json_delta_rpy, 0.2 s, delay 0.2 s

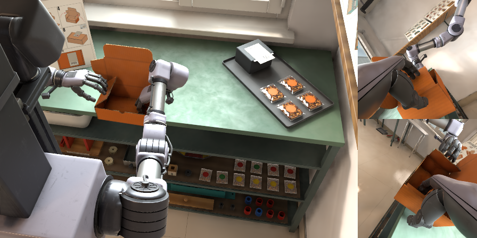R 622 -89 818, 0 -3 -100, 1 100 -3, 56, tips 15 12 124, 24 83 125, 5 82 125, -14 82 122, -36 83 110. L 617 112 891, 0 -71 -70, -1 70 -71, 58, tips 15 -10 124, 24 -84 126, 5 -83 125, -14 -84 122, -35 -80 111. Base. Camera -281 -364 1866, 64 12 -76, 16 -99 -2

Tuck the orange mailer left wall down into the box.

{"right": {"grip": 0.66, "index": {"index_x": -1.0, "index_y": -1.0, "index_z": 0.9}}, "left": {"position": {"x": 0.7, "y": -3.0, "z": -2.4}, "rotation": {"roll": 4.0, "pitch": 0.1, "yaw": 0.3}, "grip": 0.62, "index": {"index_x": 0.2, "index_y": 1.5, "index_z": 1.3}}}
